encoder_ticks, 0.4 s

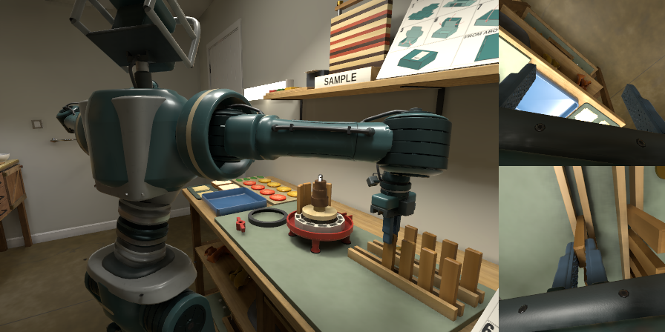R joints 84 86 -98 98 -92 77 -49, 378 -494 131, 0 0 -100, 87 -48 0, 11. L joints 144 84 -115 125 -69 110 -137, 302 359 353, 0 0 -100, 0 100 0, 110. Torso joints 491. Base. Camera -351 -561 461, 80 56 -20, 57 -82 -2
3002,3030,938,3168,996,2921,1496,11,3681,3009,742,3468,1264,3302,491,110,491,0,0,2048

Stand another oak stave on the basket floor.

3040,3044,987,3189,1010,3006,1505,0,3681,3009,742,3468,1264,3303,491,110,492,0,0,2048
